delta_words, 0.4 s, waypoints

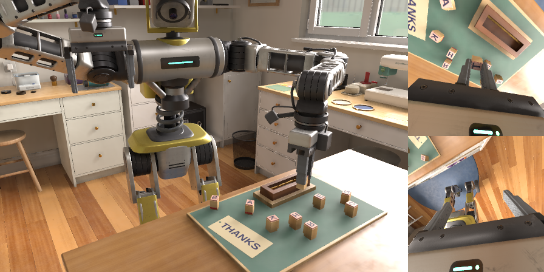R -224 152 712, 0 100 0, -93 0 -36, 110. L 226 354 657, 0 100 0, 60 0 80, 21. Base. Camera 1314, 0 36 93, 100 1 0

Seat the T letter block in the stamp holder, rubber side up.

R right 0 L left 26 away 34 ccw 39 close 20 B500500500
